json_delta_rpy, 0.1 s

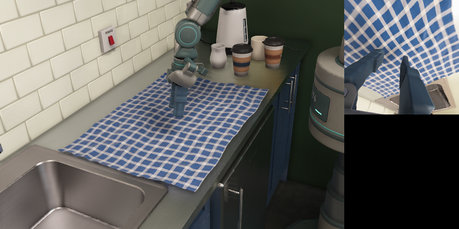R 637 90 993, 16 10 -98, -18 98 7, 42. Camera 649 1140 1564, 1 -88 -48, -100 2 -5

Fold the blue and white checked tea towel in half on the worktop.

{"arm": {"position": {"x": -3.3, "y": 23.8, "z": 0.8}, "rotation": {"roll": 0.5, "pitch": -0.5, "yaw": 1.2}, "grip": 0.53}}
